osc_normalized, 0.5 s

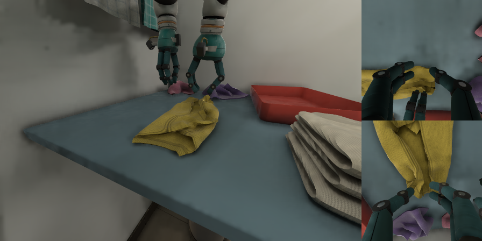R 609 77 66, 19 9 -98, 9 99 11, 30, tips 0 -24 146, 12 23 147, -12 23 147. L 622 196 90, 0 -6 -100, 99 -12 1, 30, tips 0 24 146, 12 -23 146, -12 -23 147. Base. Head 17 23. Camera 191 27 123, 88 27 -39, 29 -96 0

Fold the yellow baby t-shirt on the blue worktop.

[-0.017, -0.072, 0.047, -0.041, -0.012, 0.491, 0.53, 0.000, 0.000, 0.000, 0.000, 0.000, 0.000, 0.000, 0.000, 0.000, -0.003, -0.039, 0.001, -0.030, 0.006, 0.001, 0.52, 0.000, 0.000, 0.000, 0.000, 0.000, 0.000, 0.000, 0.000, 0.000, 0.000, 0.000, 0.000, 0.000, 0.000]
